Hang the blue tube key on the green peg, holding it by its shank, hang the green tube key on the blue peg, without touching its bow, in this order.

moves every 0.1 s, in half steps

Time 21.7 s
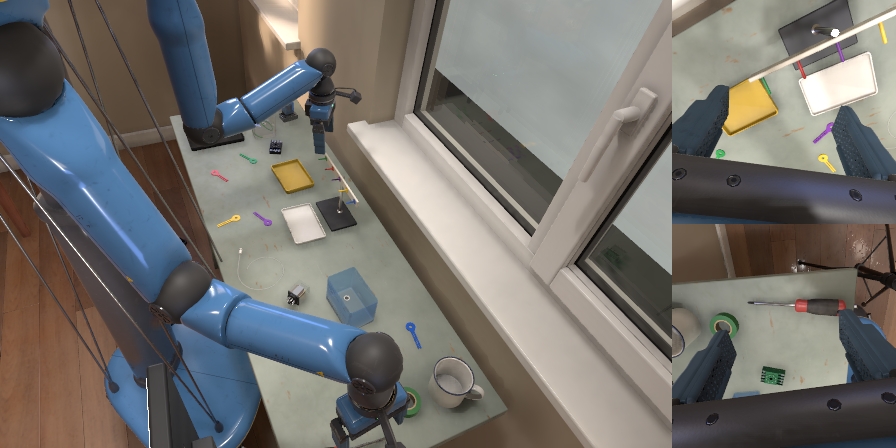C546 R526693315509600498413506450094e449647349 L501693512508600501481503402094e430658474

hold
B499501503
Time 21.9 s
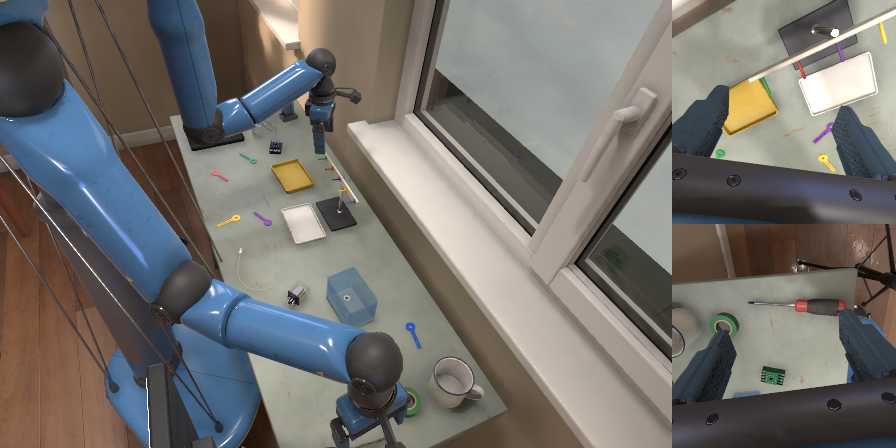C546 R526693315509600498414506450094e449647349 L501693513508600501481503402094e430658474

B496503512
B491506524
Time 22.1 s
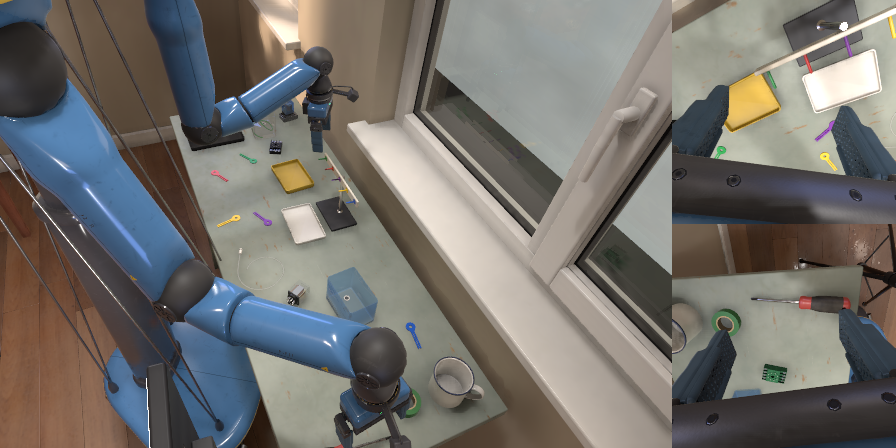C546 R528694319509600498415506448094e449647350 L498693516507600502483503401094e429658475

B487508536
B483510547
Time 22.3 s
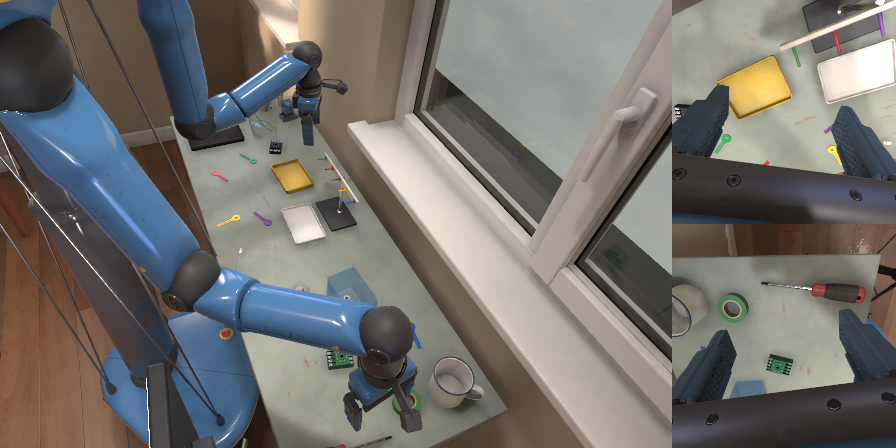C546 R531694329509600499418506443094e451647355 L489693524507600502490503401094e423658478

B480512556
B477514563
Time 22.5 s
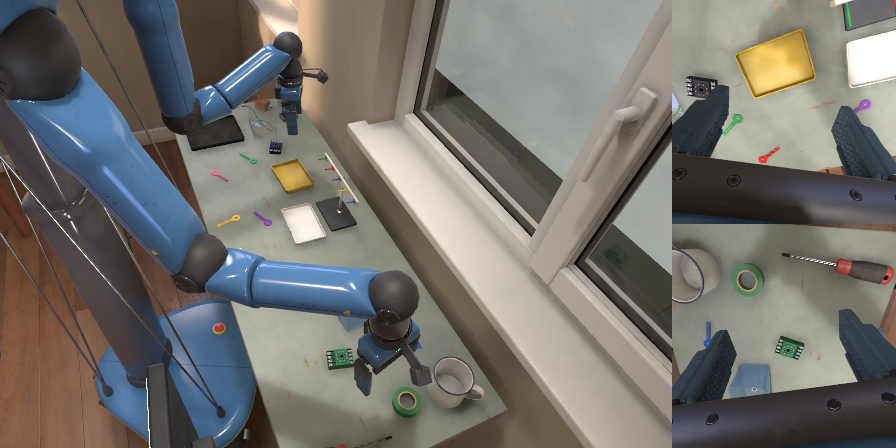C546 R535693346509600499424506435094e452647363 L475693536507600503499503400094e415658484

B475515569
B473516572
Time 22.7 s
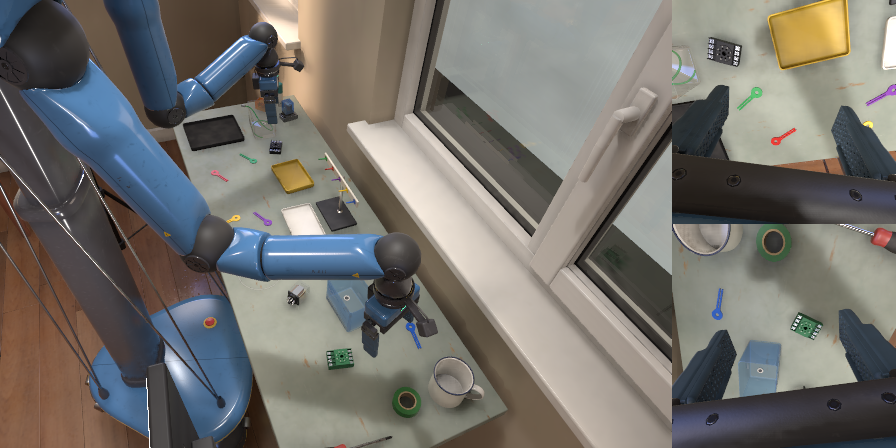C546 R537693366509600500431506427094e454647374 L457693548507600503510503401094e403658489

B473516574
B473515574
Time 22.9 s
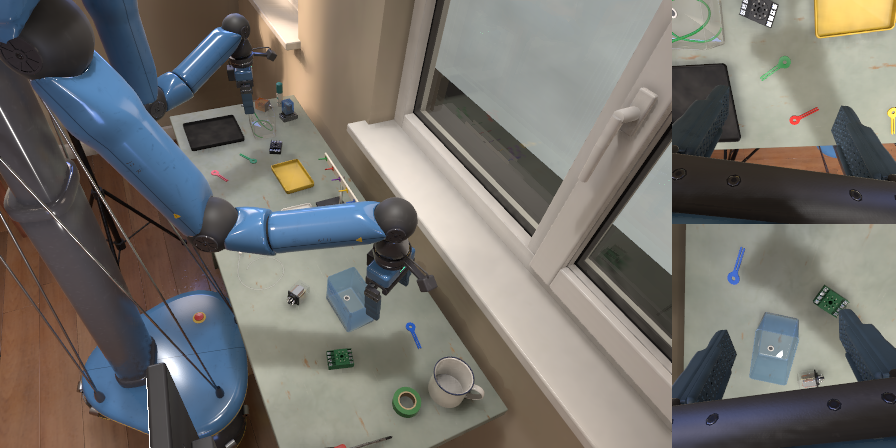C546 R538693387509600501440506420094e453647385 L436693559506600504521503402094e390658494

B474515572
B475515568
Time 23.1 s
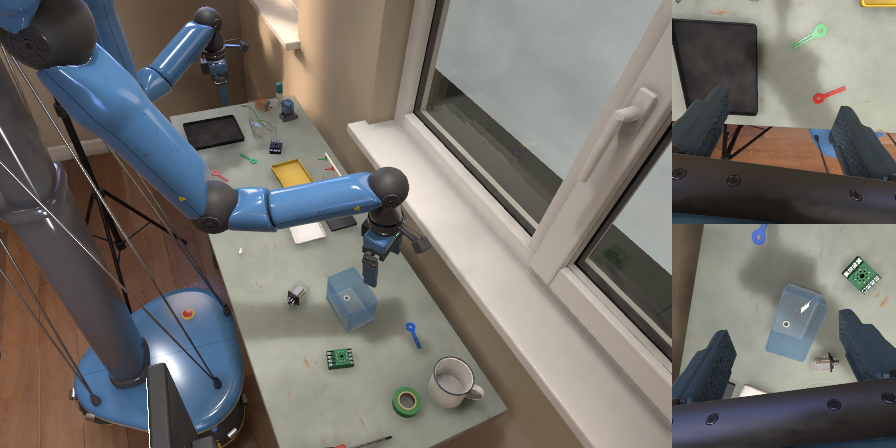C546 R535693407509600502450506414094e452647395 L416693566506600505532503405094e377658497

B478513562
B481511553
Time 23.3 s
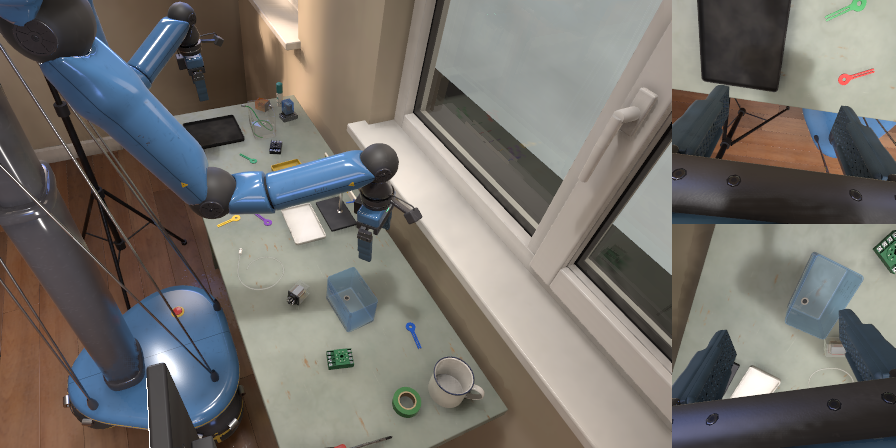C546 R532693423509600503458506410094e450647405 L398693571506600505541502409094e365658498

B485509543
B489508533
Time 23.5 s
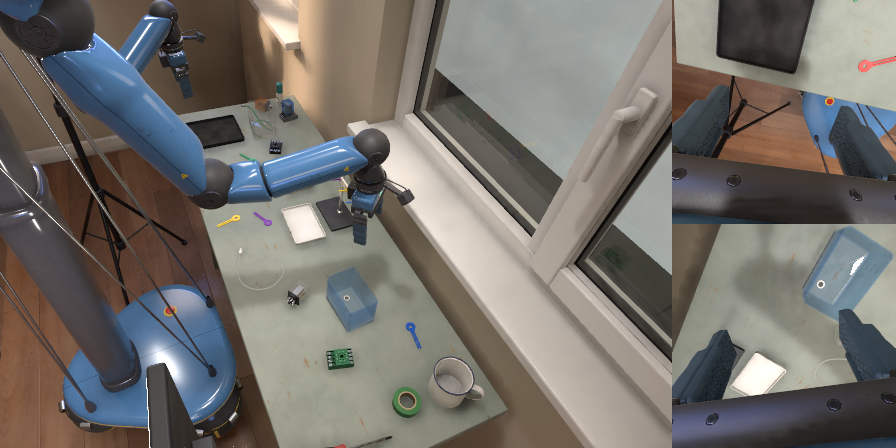C546 R529693434509600503463506407094e448647411 L386693573506600506546503411094e357658498

B493505521
B497502509
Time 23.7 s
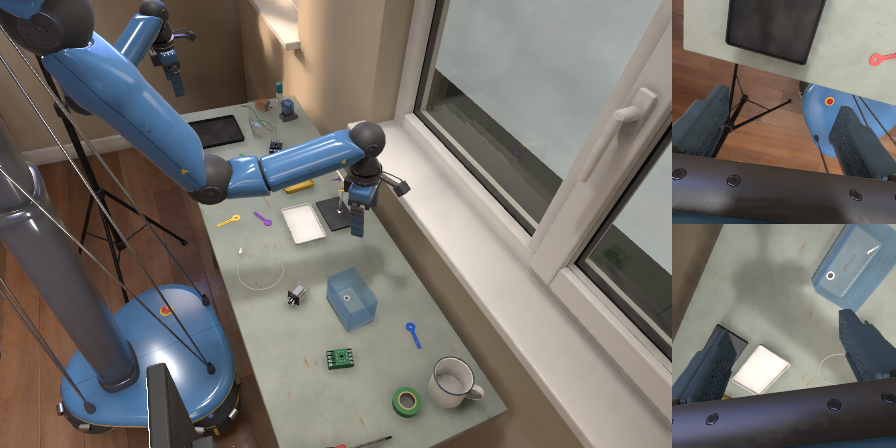C546 R527693438508600503466506406094e447647414 L381693573505600506548503413094e353658498

hold
hold
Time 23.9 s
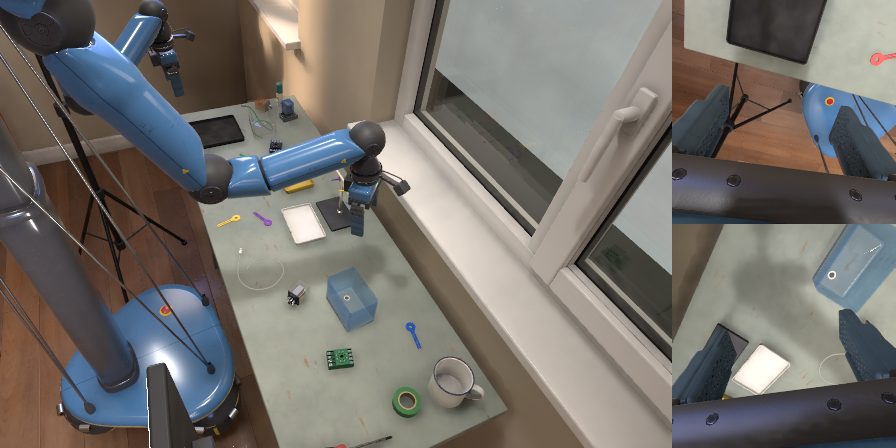C546 R528693438508600504466506406094e447647414 L381693573505600506549503413094e352658498

hold
hold
